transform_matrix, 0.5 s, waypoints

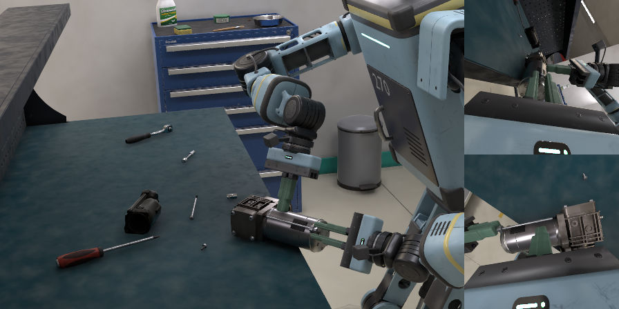R 373 83 86, 32 30 -90, 71 -70 2, 0. L 319 180 65, 70 -71 1, -38 -36 85, 14. Base. Camera 655 1385 697, -13 -93 -34, -99 15 -5
right matrix: 0.625 0.713 0.319 0.373 0.646 -0.701 0.301 0.083 0.439 0.018 -0.899 0.086; gripper: 0.000
left matrix: 0.599 -0.382 0.704 0.319 0.602 -0.365 -0.710 0.180 0.528 0.849 0.012 0.065; gripper: 0.014
base: 0.000 0.000 0.000

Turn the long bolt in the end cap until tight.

right matrix: 0.630 0.712 0.311 0.373 0.649 -0.702 0.292 0.082 0.426 0.018 -0.904 0.075
left matrix: 0.458 -0.544 0.703 0.319 0.456 -0.534 -0.711 0.180 0.763 0.647 0.004 0.066; gripper: 0.000
